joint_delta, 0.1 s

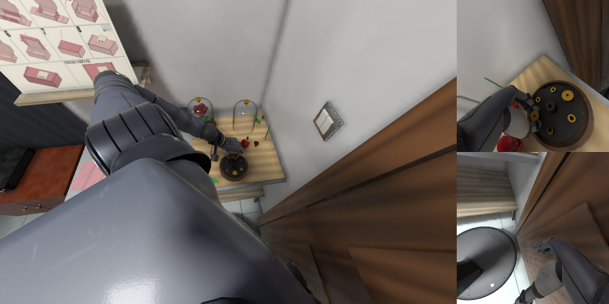R joints -46 6 -9 126 0 -68 3, 153 -164 808, -43 0 -90, 89 15 -43, 96, tips 15 -12 123, 21 106 124, 4 106 125, -13 107 122, -28 104 102. L joints -3 76 -49 114 26 -18 31, 338 317 857, 0 0 -100, -84 54 1, 14, tips 15 -32 124, 24 -61 126, 6 -60 125, -10 -41 58, -21 -40 53. Torso joints 842. Base. Head 51 60. Camera 92 51 1537, 31 38 -87, 77 -63 0

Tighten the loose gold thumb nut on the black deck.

R500500500501500500500500 L654519339476698551268486t501487497i498507498m500505498r500499499l500499498 B500500500 E499500
